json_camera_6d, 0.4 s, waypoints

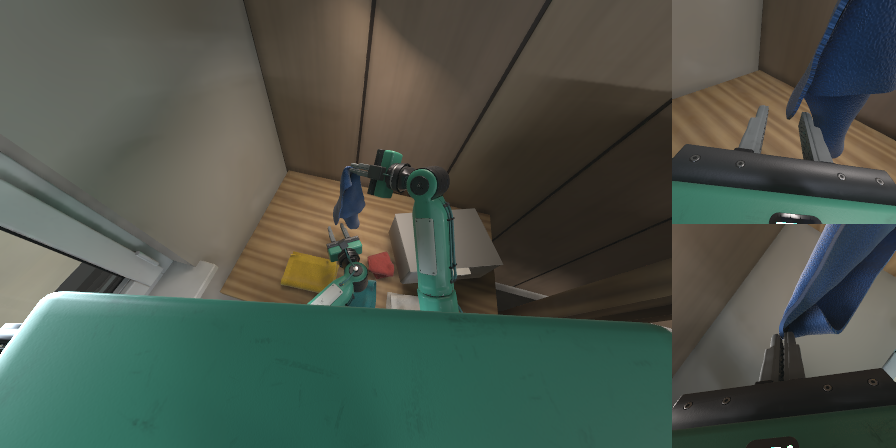R 54 -154 621, -70 -31 64, -20 95 25, 2. L 0 17 813, -29 -69 67, 95 -26 15, 36. Base. Head 3 58. Camera 1702, 0 -53 -85
{"right": {"position": [0.054, -0.154, 0.621], "rotation": [0.685, -0.043, 0.727, -0.201, 0.948, 0.245], "gripper": 0.002}, "left": {"position": [0.000, 0.017, 0.813], "rotation": [-0.067, -0.682, -0.728, 0.955, -0.255, 0.152], "gripper": 0.036}, "base": [0.000, 0.000, 0.000], "head": [0.052, 1.012]}

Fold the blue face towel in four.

{"right": {"position": [0.054, -0.153, 0.620], "rotation": [0.688, -0.041, 0.725, -0.203, 0.948, 0.247], "gripper": 0.000}, "left": {"position": [-0.008, -0.001, 0.831], "rotation": [-0.072, -0.686, -0.724, 0.956, -0.254, 0.146], "gripper": 0.036}, "base": [0.000, 0.000, 0.000], "head": [0.050, 1.011]}
